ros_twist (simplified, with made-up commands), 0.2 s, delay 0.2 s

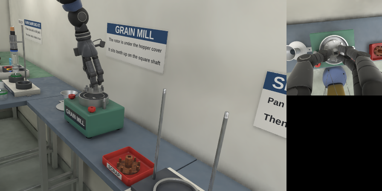R 760 -3 207, 24 -7 -97, -14 -99 4, 12, tips 0 -17 174, 15 18 177, -15 17 176. Base. Camera 280 -866 482, 63 71 -31, 76 -64 9

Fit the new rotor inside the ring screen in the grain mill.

twist: {linear: {x: -0.003, y: 0.005, z: -0.045}, angular: {x: 0.00, y: 0.00, z: 0.00}}
gripper: {position: 0.000}
thumb: {thumb_x: 0.000, thumb_y: 0.001, thumb_z: 0.006}
index: {index_x: 0.000, index_y: 0.000, index_z: 0.000}
middle: {middle_x: 0.000, middle_y: 0.000, middle_z: 0.000}
cmd_vel: {linear: {x: 0.000, y: 0.000}, angular: {z: 0.00}}
